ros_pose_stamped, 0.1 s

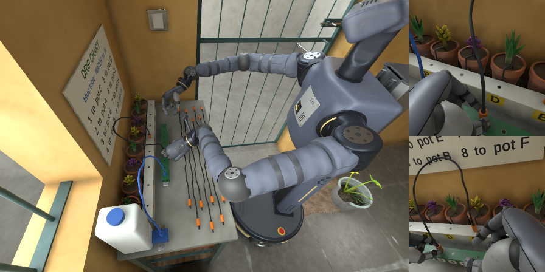R 663 -53 155, -19 73 -65, 97 25 0, 8, tips 15 30 124, 15 64 125, 6 43 74, -10 40 66, -21 39 60. L 657 107 54, 55 -26 -79, -50 -86 -7, 4, tips 18 -34 124, 16 -61 126, 7 -45 62, -10 -43 55, -22 -42 51. Base. Camera 445 585 751, 5 -66 -75, -99 -14 6
right_pose: {position: {x: 0.6631, y: -0.0528, z: 0.1552}, orientation: {x: -0.556, y: -0.719, z: -0.254, w: 0.330}}
right_gripper: {position: 0.0084}
right_thumb: {thumb_x: 0.0150, thumb_y: 0.0302, thumb_z: 0.1244}
right_index: {index_x: 0.0155, index_y: 0.0638, index_z: 0.1253}
right_middle: {middle_x: 0.0064, middle_y: 0.0434, middle_z: 0.0743}
right_ring: {ring_x: -0.0101, ring_y: 0.0400, ring_z: 0.0663}
right_little: {little_x: -0.0213, little_y: 0.0392, little_z: 0.0597}
left_pose: {position: {x: 0.6567, y: 0.1066, z: 0.0537}, orientation: {x: 0.910, y: -0.259, z: 0.319, w: 0.053}}
left_gripper: {position: 0.0041}
left_thumb: {thumb_x: 0.0182, thumb_y: -0.0340, thumb_z: 0.1242}
left_index: {index_x: 0.0161, index_y: -0.0612, index_z: 0.1263}
left_middle: {middle_x: 0.0067, middle_y: -0.0450, middle_z: 0.0621}
left_ring: {ring_x: -0.0099, ring_y: -0.0435, ring_z: 0.0554}
left_little: {little_x: -0.0219, little_y: -0.0417, little_z: 0.0508}
base: {forward: 0.0000, left: 0.0000, turn_left: 0.000}

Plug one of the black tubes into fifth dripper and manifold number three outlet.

right_pose: {position: {x: 0.6630, y: -0.0529, z: 0.1554}, orientation: {x: -0.556, y: -0.719, z: -0.255, w: 0.330}}
right_gripper: {position: 0.0085}
right_thumb: {thumb_x: 0.0150, thumb_y: 0.0304, thumb_z: 0.1244}
right_index: {index_x: 0.0156, index_y: 0.0640, index_z: 0.1255}
right_middle: {middle_x: 0.0064, middle_y: 0.0439, middle_z: 0.0741}
right_ring: {ring_x: -0.0102, ring_y: 0.0400, ring_z: 0.0657}
right_little: {little_x: -0.0210, little_y: 0.0393, little_z: 0.0598}
left_pose: {position: {x: 0.6573, y: 0.1061, z: 0.0597}, orientation: {x: 0.910, y: -0.256, z: 0.321, w: 0.062}}
left_gripper: {position: 0.0072}
left_thumb: {thumb_x: 0.0182, thumb_y: -0.0317, thumb_z: 0.1237}
left_index: {index_x: 0.0163, index_y: -0.0633, index_z: 0.1254}
left_middle: {middle_x: 0.0067, middle_y: -0.0446, middle_z: 0.0627}
left_ring: {ring_x: -0.0100, ring_y: -0.0437, ring_z: 0.0550}
left_little: {little_x: -0.0215, little_y: -0.0413, little_z: 0.0510}
base: {forward: 0.0001, left: 0.0000, turn_left: 0.000}
